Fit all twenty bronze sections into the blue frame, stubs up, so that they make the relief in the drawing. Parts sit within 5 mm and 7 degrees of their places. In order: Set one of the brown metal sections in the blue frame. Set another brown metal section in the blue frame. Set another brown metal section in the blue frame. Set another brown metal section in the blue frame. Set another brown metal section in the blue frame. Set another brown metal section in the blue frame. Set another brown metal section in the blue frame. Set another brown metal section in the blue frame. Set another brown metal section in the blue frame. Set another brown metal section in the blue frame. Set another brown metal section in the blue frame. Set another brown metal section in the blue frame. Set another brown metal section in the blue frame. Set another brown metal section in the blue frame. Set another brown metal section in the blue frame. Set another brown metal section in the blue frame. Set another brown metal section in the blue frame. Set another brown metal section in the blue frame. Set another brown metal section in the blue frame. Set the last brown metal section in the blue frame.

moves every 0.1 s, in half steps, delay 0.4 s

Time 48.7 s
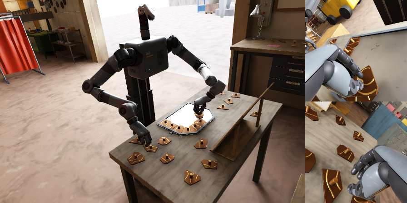C528 R472680465505600495555493417020t516529624i525565625m506565625r487540566e391622549 L563679535493600500600507496004t516466623i524447625m506445624r486458557e584625615

R477518479500536502500 L470530491500522500500
R488516490500522502500 L486526496500512500500
R494512496500512502500 L494520500
L498510502
R500502500
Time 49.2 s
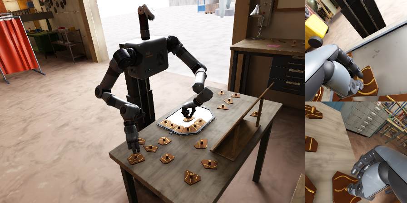C528 R460682455501600493506493400020t516529624i525565625m506565625r487540566e405635556 L546683530494600503588507453004t516466623i524447625m506445624r486458557e578625598

hold
hold
R500516502 L502498498502494500500
R502530504t501504500i500498500m500497500e502500500 L502500498506488500500t503483495i499509497m500509496r500499500
R502530502t501506500i500495500m500495500
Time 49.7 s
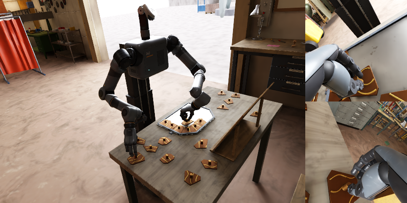C528 R459684454500600493498493400020t516529624i525565625m506565625r487540566e407637556 L545687529494600504586507450004t516466623i524447625m506445624r486458557e577626597

R500524500t500506500m500495500 L500502500
R498518502t500501500i500495500m500495500 L500504500
R500510500i500495500m500495500 L498506500
R500506500i500495500m500495500 L498506500
Ri500495500m500497500 L500506500
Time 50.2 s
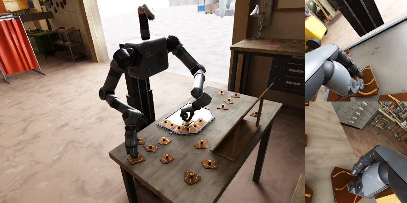C528 R459690454499600493498493400012t517533624i525561625m506561625r487540566e408637556 L546687529494600506589508455004t517467623i524447625m506445624r486457557e577626597

Ri499494500m500500499 L500504498
Rt501507498i500498499m500497498 L502502496
Rt501513496i500496497m500494497r500500498 L502500494
Rt501515495i500495497m500493497r500500497 L502500492
Rr500500497 L502500490
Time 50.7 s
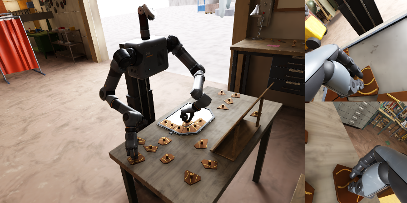C528 R459691454500600493498493400008t517532624i524556625m506557625r487540566e408637556 L545689529494600506589508455004t517467623i524447625m506445624r486457557e576626597

R500496500m500493497r500500497 L504502492t502487496i499507497m500506497
R500484500r500500497 L502500496t501496499i500502499m500502499
R502468502500498498500r500500497 L500500498500498498500t500501500i500499500m500499500
R508452508500488500500t502514496i499493498m500492497r500500497 Lt500502500i500499500m500499500
R515442518500478500500t502516495i499492497m500491496 L500500500t500502500i500499500m500499500
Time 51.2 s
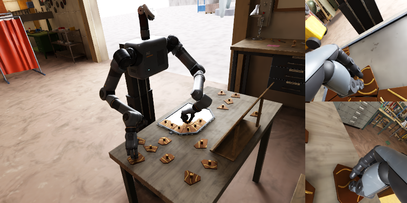C528 R459692455500600493498493400005t517535623i524556624m506556624r487540563e408637556 L546689527494600506589508454004t517467623i524447625m506445624r486457557e575626594

R527452531500466500500t502517494i499491496m500490495r500501498 Lt500502500i500499500m500498500
R535468541500452500500r500501498 L500498500t500505500i501494500m500493500r500501501
R541484549500444500500i499492497 L500488500t500505500i501487500m500492500r500501505
R546492553500438500500r500501499e441440474 L500478502t500502500i501490499
R548496555500436498500e443434458 L504468506500498500500t500499500i500495499r500501505
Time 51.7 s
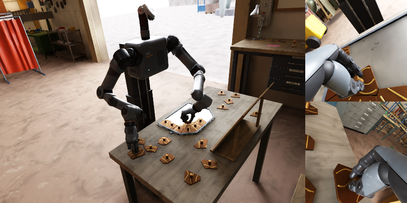C528 R463680459501600493515493401004t517535623i524555624m506556625r487540559e402632556 L546689527495600506589508455009t517469624i524444625m506443625r486457557e575626595

R548498555500436498500 L512462510500492502500i500500499r500501505
R548498555500434498500 L529468521500480502500i500501500r500501504
R548496555502434500500 L549480537500468500500r500501503
R550496558502436500500 L570492556500452500500
R550496558500434498500 L590498569500438502500
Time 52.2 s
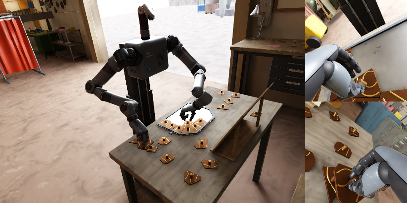C528 R475679473504600494566493425004t517535623i524555624m506556625r487542557e388617549 L547683528494600506590508458021t517472624i525434624m506435625r487459563e578625597

R550496556500436498500 L600500577500432502500
R550496556500436498500 L604502581500428502500
R550496556502434498500 L606502581500426500500
R546498551502436500500 L604502579500428500500
R545498549500438500500 L606502581500428500500
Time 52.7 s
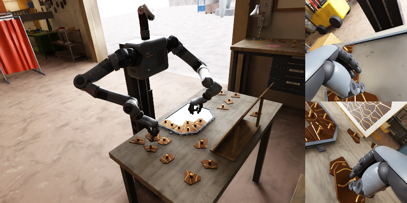C528 R489679489507600498597493477004t517535623i524555624m506556625r487542557e385598522 L567680543492600502600508505021t517472624i525434625m506435625r487460566e585625626

R546496551500436500500e560506438 L606502581500428500500
R548494553500434500500 L604500581500428500500
R550494558502434498500 L604500583500426500500
R552494556502434498500 L604502581500426498500
R552494556500434498500 L604502579500428498500
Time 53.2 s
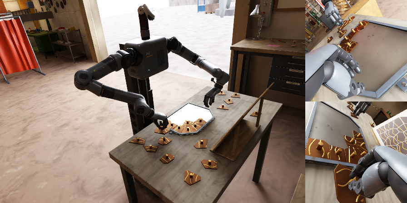C528 R502679504506600502593494537004t517535623i524555624m506556625r487542557e400588497 L596680566493600496573508568021t517472624i525434625m506435625r487460566e580618659

R552496554500436500500 L604502579500428500500
R552496556500436500500 L606502581500428500500
R550496556500436500500 L606502581502428498500
R548496555500436500500 L604502581502426498500
R545502549500442500500 L600506577502430498500
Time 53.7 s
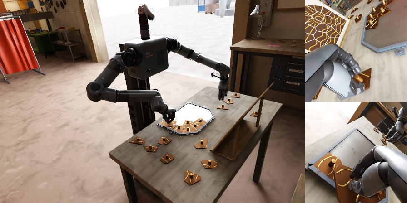C528 R515679519504600506554493584004t517535623i524555624m506556625r487542557e419606489 L625680588498600493512508599021t517472624i525434625m506435625r487460566e571612675

R539510543500450500500 L594510571500434498500
R529522533500462500500 L576512556500446498500
R519528523500476500500 L557514542502460498500
R508528510500488500500 L533514523502476498500
R502520502 L514512508502488500500
